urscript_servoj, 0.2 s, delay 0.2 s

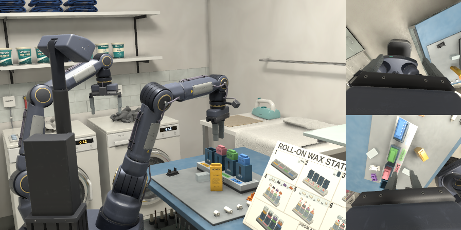R joints -3 -4 -46 75 -17 93 76, 255 -545 211, 1 0 -100, -85 53 -1, 34. L joints -50 34 2 48 -14 113 48, 373 -55 311, 0 0 -100, 0 -100 0, 110. Torso joints 429. Base. Camera -1294 -471 622, 98 7 -20, 6 -100 -4
servoj([-0.0595, -0.0695, -0.8031, 1.3113, -0.3024, 1.6230, 1.3300]) # right
rq_move(175) # right
servoj([-0.8812, 0.5956, 0.0282, 0.8436, -0.2484, 1.9733, 0.8405]) # left
rq_move(0) # left
set_torso([0.429])
set_base([0.000, 0.000, 0.0000])

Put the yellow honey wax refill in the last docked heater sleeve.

servoj([-0.0896, -0.2510, -0.7585, 1.4666, -0.4461, 1.6184, 1.0908]) # right
servoj([-0.8812, 0.5961, 0.0281, 0.8424, -0.2488, 1.9735, 0.8400]) # left
set_base([0.000, 0.000, 0.0005])
